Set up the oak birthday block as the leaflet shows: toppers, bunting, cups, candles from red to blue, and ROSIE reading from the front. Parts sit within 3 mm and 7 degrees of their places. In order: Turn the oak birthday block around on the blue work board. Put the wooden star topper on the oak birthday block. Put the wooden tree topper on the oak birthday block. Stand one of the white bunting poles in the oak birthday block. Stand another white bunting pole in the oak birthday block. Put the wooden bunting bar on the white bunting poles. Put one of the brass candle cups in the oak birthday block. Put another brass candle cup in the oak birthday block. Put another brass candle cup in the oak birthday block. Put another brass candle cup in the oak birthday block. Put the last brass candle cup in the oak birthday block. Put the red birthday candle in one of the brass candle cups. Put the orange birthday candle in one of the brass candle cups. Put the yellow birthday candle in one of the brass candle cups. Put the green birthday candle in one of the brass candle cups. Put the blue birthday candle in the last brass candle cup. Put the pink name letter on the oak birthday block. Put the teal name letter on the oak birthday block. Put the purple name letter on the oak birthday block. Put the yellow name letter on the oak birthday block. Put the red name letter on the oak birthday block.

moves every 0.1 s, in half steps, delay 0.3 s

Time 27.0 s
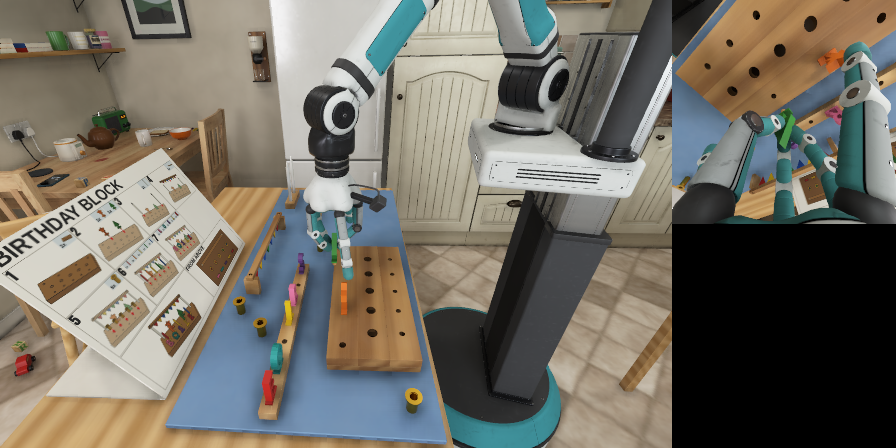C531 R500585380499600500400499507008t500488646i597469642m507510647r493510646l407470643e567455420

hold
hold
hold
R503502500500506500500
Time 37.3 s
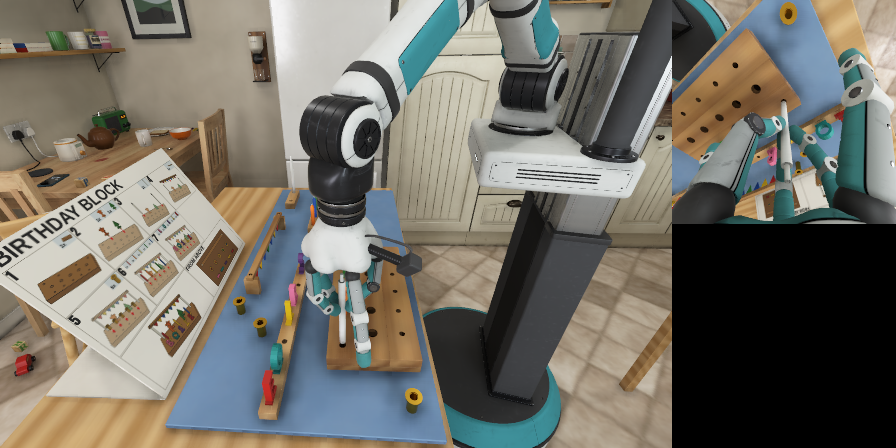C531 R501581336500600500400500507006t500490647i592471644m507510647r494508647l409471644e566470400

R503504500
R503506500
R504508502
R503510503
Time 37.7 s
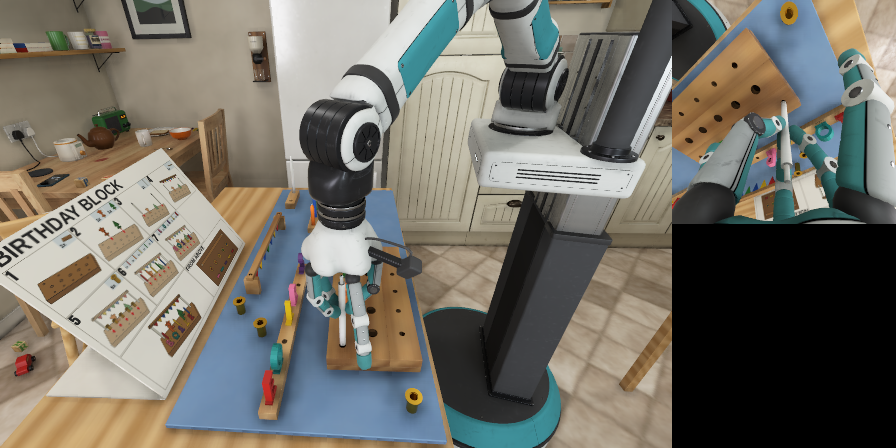C531 R501582335500600500400500506006t500490647i591471644m507510647r493509647l409471644e565471399

R503512503
R503514503
R504512505m497494497r503498498
R502510506m498493496
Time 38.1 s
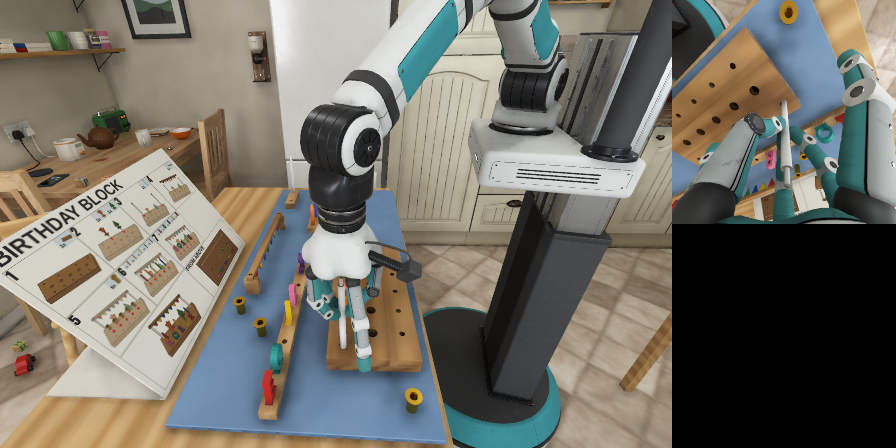C531 R501584335500600500400500506006t500490646i591471644m506510646r494508647l409471644e565471399

R502510506t500503498m498494497r502498498
R503504503t500503499
Rt500498502i522493485m500502502r500501501l478493485
Rt500501502m498499502r503498503
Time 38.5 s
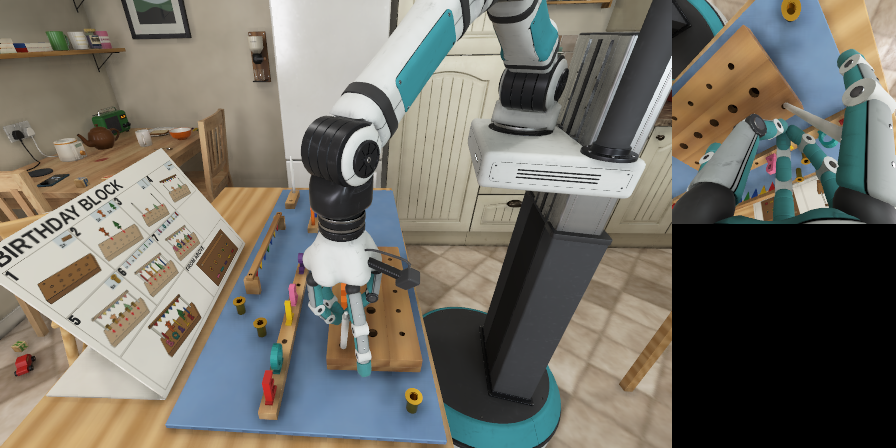C531 R501587336500600500400500506000t500493645i591471644m506507645r495506646l409471644e564473399

Rt500502501i518494487m497498501
Rt500504500m495495501r505496501
Rt500502499l498499498
Rt500506497i498501502m494495496r507493497l502500502
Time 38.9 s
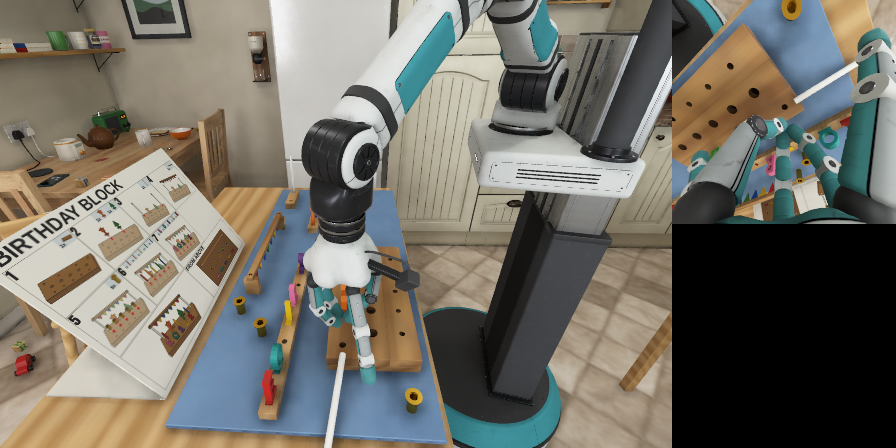C531 R501587336500600500400500506002t500493647i609465632m507508648r494506649l391465632e564473398

Rt500505497i495502505m495496495r506494497l506501505
Ri494502505l506502505
Ri495501504
Rl504502503
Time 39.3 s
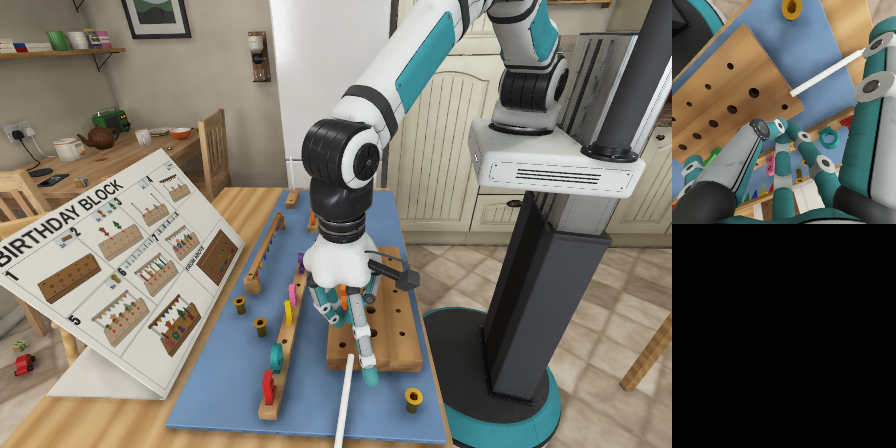C531 R501587336500600500400500506000t500494647i612464630m506506649r494504651l388464630e564473398

Ri496501503l505502504
hold
Rm496497497
Ri498501501
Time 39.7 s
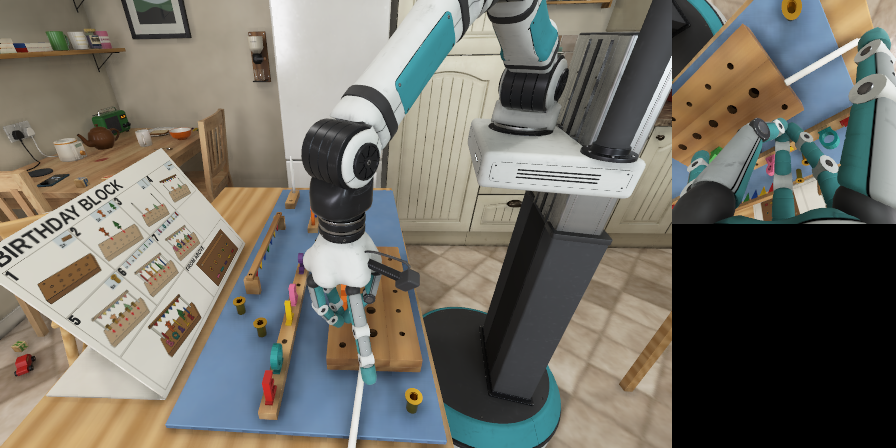C531 R501587336500600500400500506000t500494647i606465635m507506648r494504650l394466635e564473398

Rt500504497i498501501r505496497
hold
hold
Rr505497498
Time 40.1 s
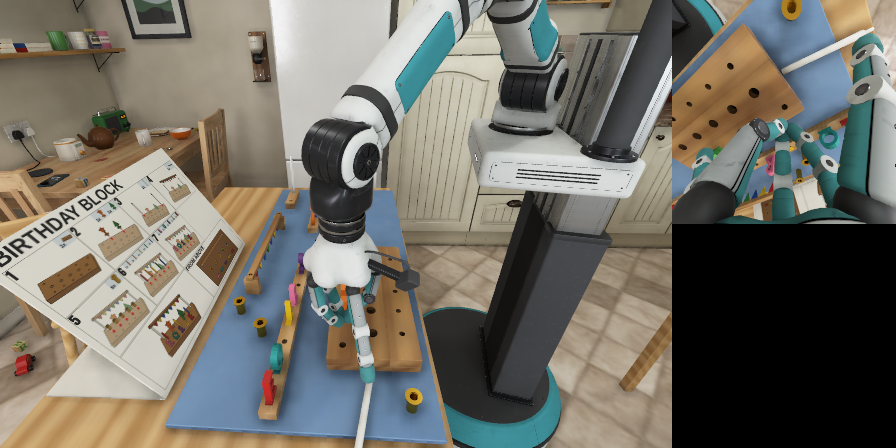C531 R501587336500600500400500506000t500494647i602467638m507506647r495504650l398467638e564473398

Rt500504498r505498498
hold
B498505500
Rt500504497m496498498 B495514500
B492524499
B489531499
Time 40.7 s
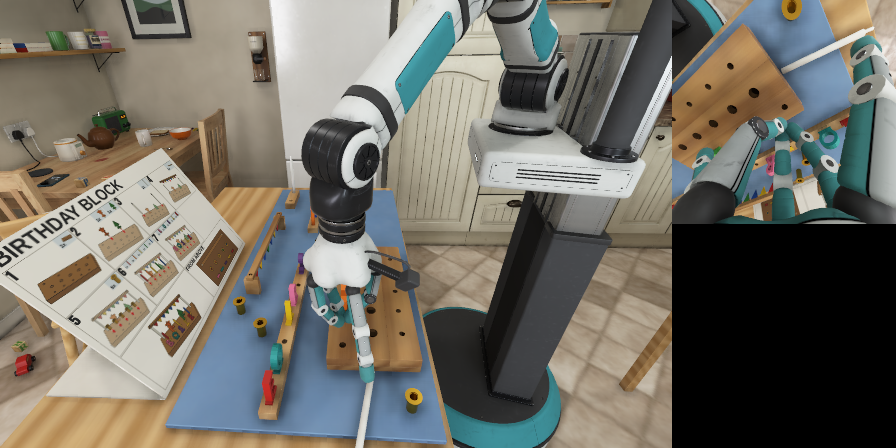C531 R501587336500600500400500506000t500492647i601467638m507505647r495503650l398467638e564473398

Rr504499498 B488534500
Rt500504498 B488532500
B491525500
B494515499
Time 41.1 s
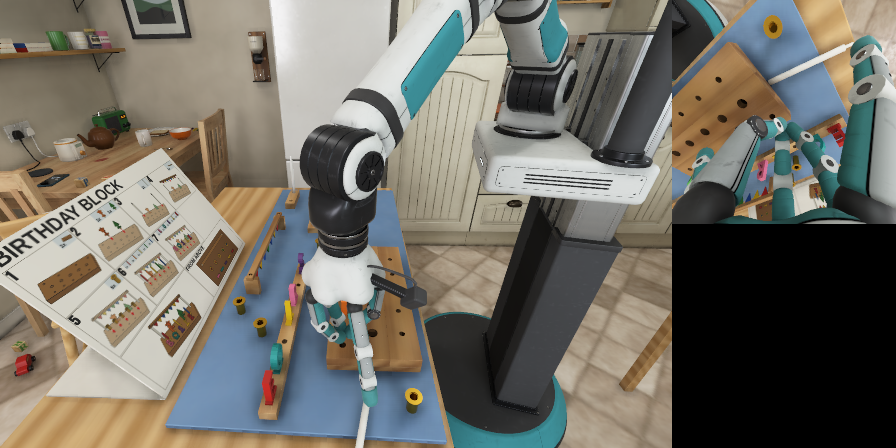C531 R501587326500600500400500506000t500492647i601467638m507505647r495503650l398467638e565473389

Rt500504498m496498498
Rr504500499
Rt500503498
hold
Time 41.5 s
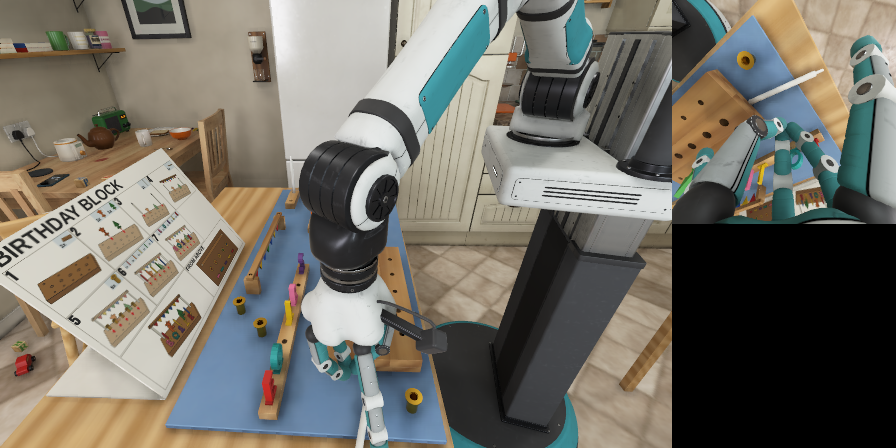C531 R502587314500600500400500506000t500492647i601467638m508505647r495503650l398467638e566472377

hold
hold
Rt500503498
hold
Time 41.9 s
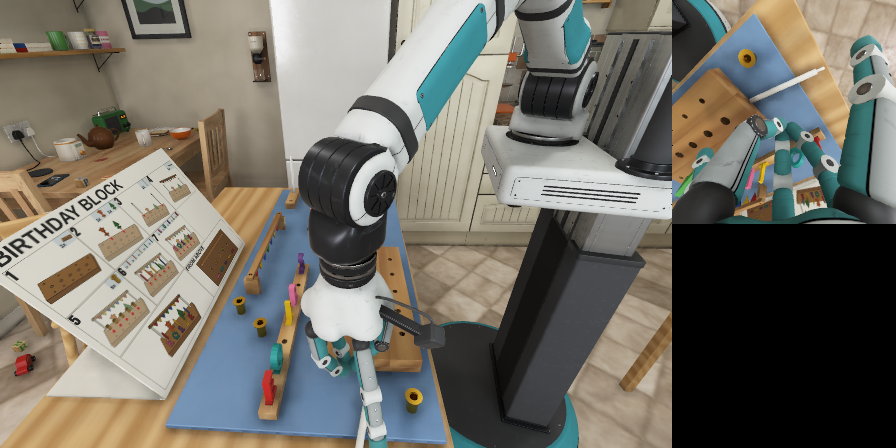C531 R502587315500600500400500506000t500492647i601467638m508505647r495503650l398467638e565473377

Rm497498498
Rt500503498
R503498500t500502498i501500500m497499498r503501499
R505498496503502500500t500497499i504498497m500503499r500506500l496498497
R509506485504508499500t500490500i509497493m504508500r494513500l491497493
R509522470509514498500t500487500i510497492m506510500r492517499l490496491
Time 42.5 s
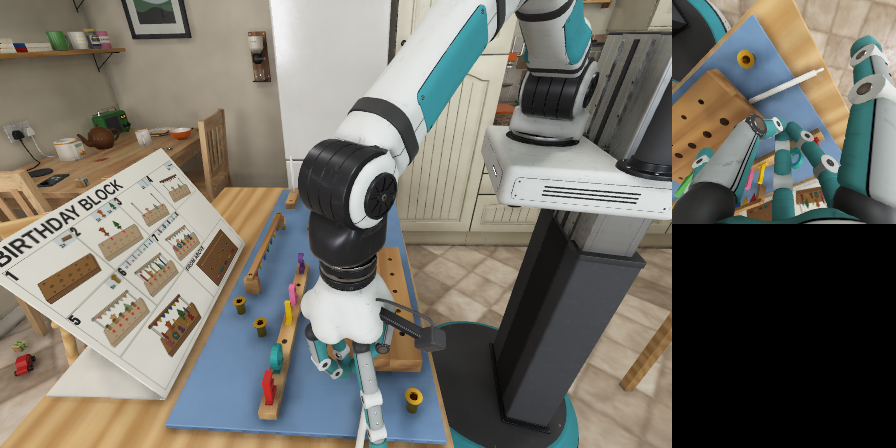C531 R502587315500600500400500506000t500491646i601467638m508504647r495503650l398467638e565473377

R507540455515518496500t500490501m504508501r493514498
R504554445516518497500t500496500r495508498
R504560445514518499500m500503500r498502498
R507552461510514500500t500501500r499500499
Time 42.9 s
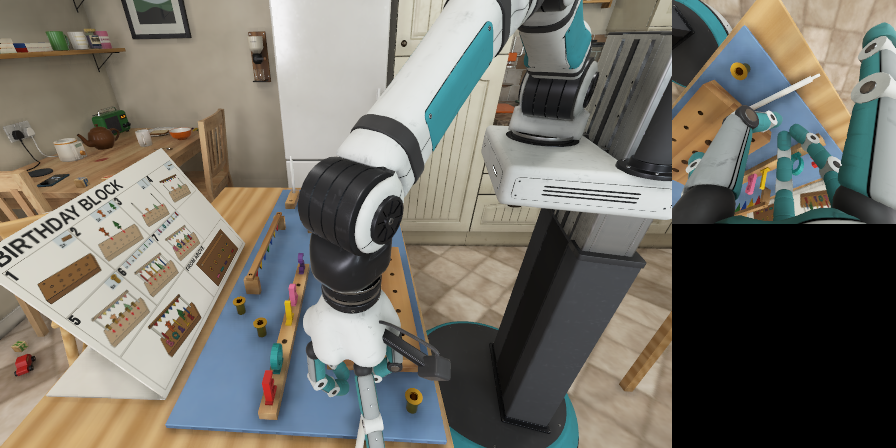C531 R503591310501600505401501514019t500481646i611464631m512511646r491514649l390464632e565477374

R508544478506508501500t500501500m499501500r500499500
R505534491
R504528499t500501500r501499500
R501520502r501499500
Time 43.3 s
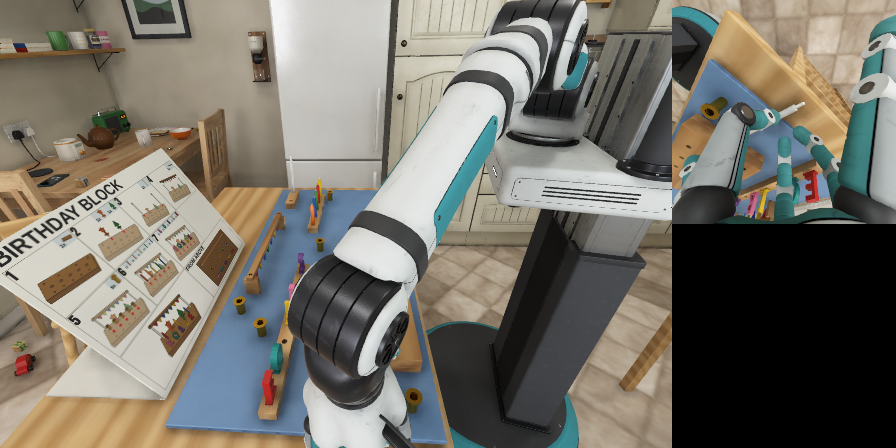C531 R504603300504599515403500525025t500479646i613464629m512515646r488518646l388463629e563500364

R501516502r500499500
R501508502t500501500r500499500
Rm499500500r500498500
hold
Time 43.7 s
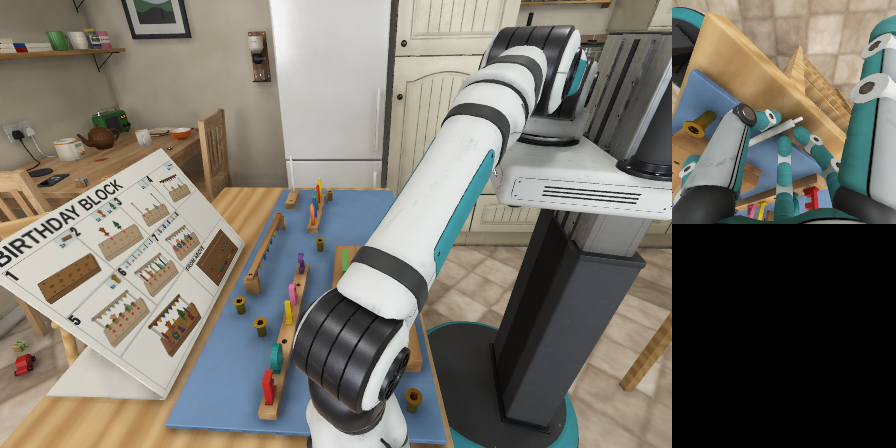C531 R504609299504599515403500526024t500480646i613464629m512515647r489517647l388463629e562507362

hold
Rm499498500r501499500
Rt500504501m497495500r503496500
hold
Rt500505500m496495500r503496500
Rt500506500m496495500r504496500
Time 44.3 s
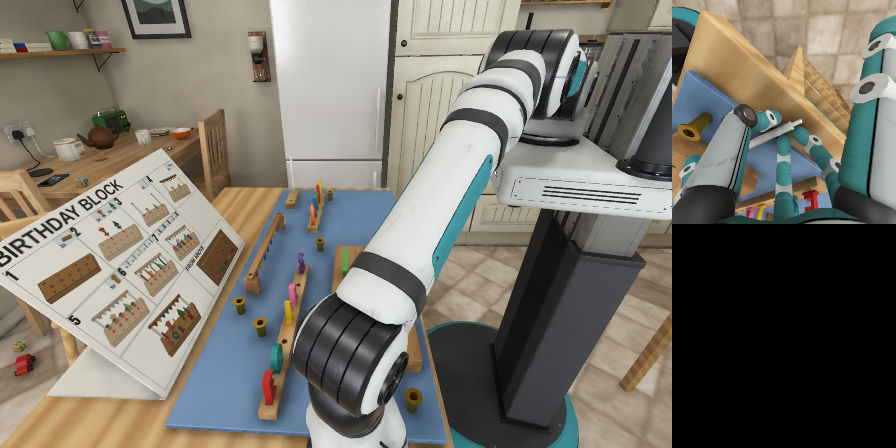C531 R504610299504599515403500526021t500481646i613464629m511515647r489515647l388463629e562508362

Rt500506500m496495500r504496500
Rt500502500m496494500r504495500
Rt500503498m497496498r502497498l500500501
Rt500507495i498500502m496494495r504495495l502501502
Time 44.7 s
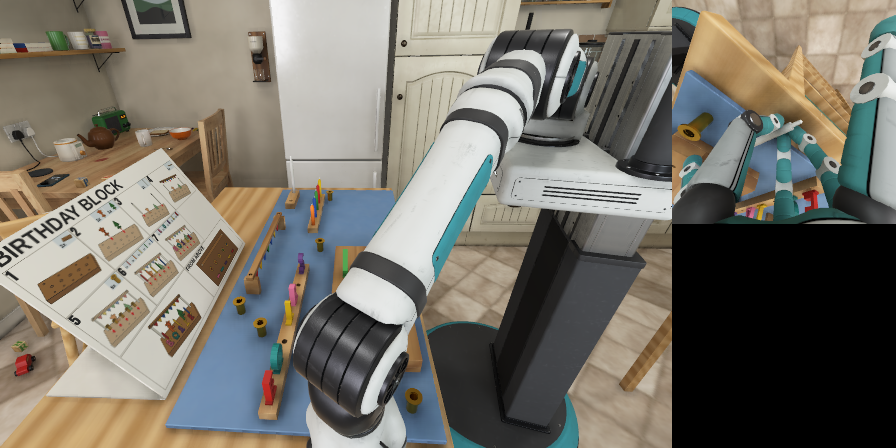C531 R504610299504599515403500526010t500487647i613464629m507510648r492511647l388463629e562508362

Rt500509495i494502505r504495495l505502505
Ri493502506l506502505
R503494500t500507496i494502505r503496497l506502505
R503488500i494502505l506502505
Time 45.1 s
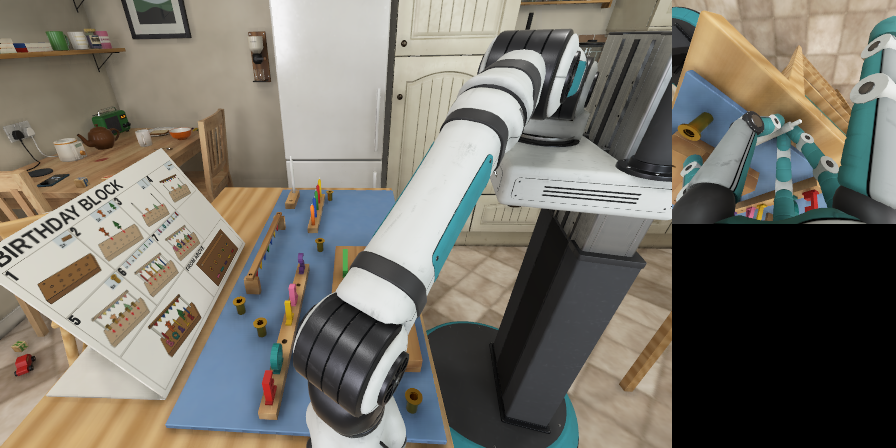C531 R504610299504599515403500526007t500487647i612464630m506508648r493509647l388463630e562508362

R503482500i494502505m496495496l506502505
R504476502i494502504l506502504
R504470502i497501502l506502504
R501464502l506502504
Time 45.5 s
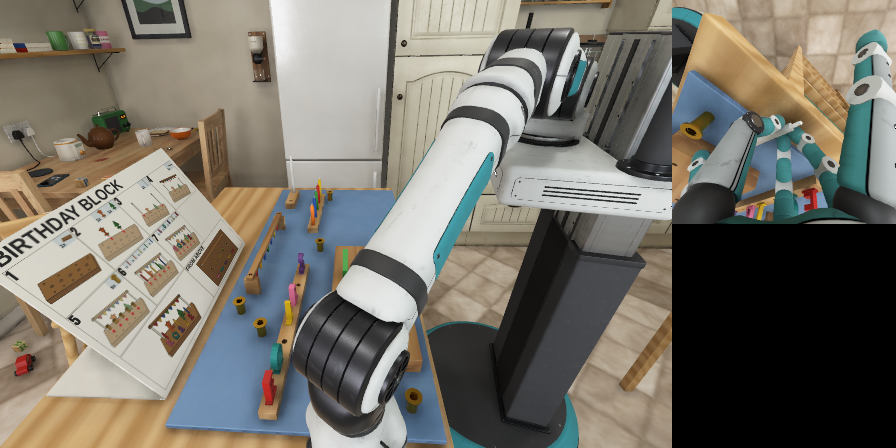C531 R504609299504599515403500526007t500488647i604466637m506508647r493509647l395466636e562507362

R501462502i497501502l507502504
R503464503
R503472503
R503482503r503495498l503501502
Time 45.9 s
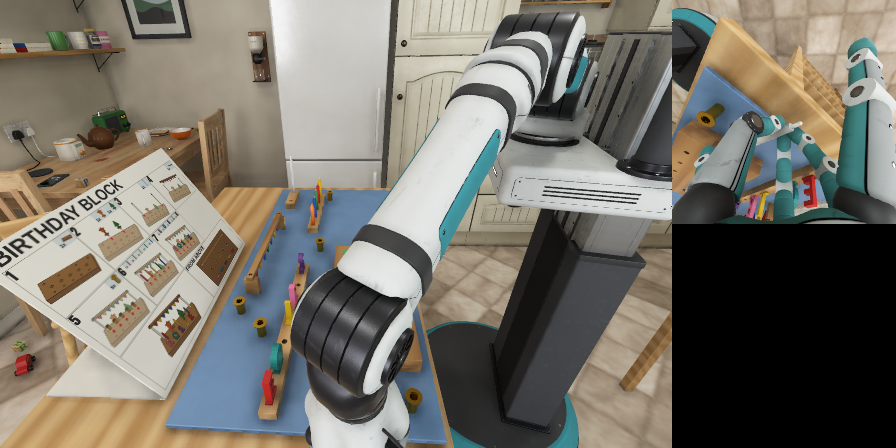C531 R504602299504599515403500526007t500488647i600468640m506509647r493509647l402468641e563503363

R501488502
hold
hold
hold
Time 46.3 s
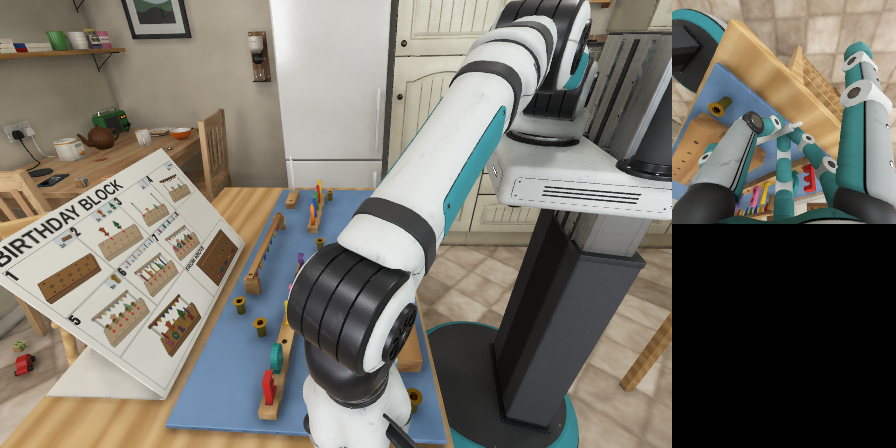C531 R504598299504599515403500526007t500488647i597469642m506509647r493510647l407470644e563500363

R505488503496498501500
R508478504490496500500
R514472507478490502500
R519472510470486504500
